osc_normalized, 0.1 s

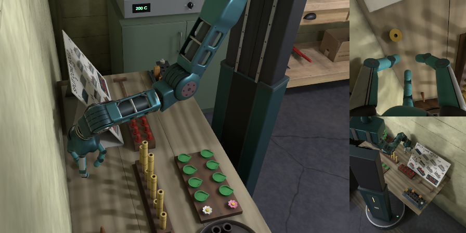R 525 -161 876, 0 0 -100, -28 96 0, 41, tips 0 -29 152, 25 14 153, -25 14 153. Base. Camera 910 544 1741, -57 -51 -64, -70 71 6

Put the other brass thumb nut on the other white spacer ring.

[-0.012, -0.055, -0.020, 0.000, 0.000, 0.000, 0.44, 0.000, 0.000, 0.000, 0.000, 0.000, 0.000, 0.000, 0.000, 0.000, 0.000, 0.000, 0.000]
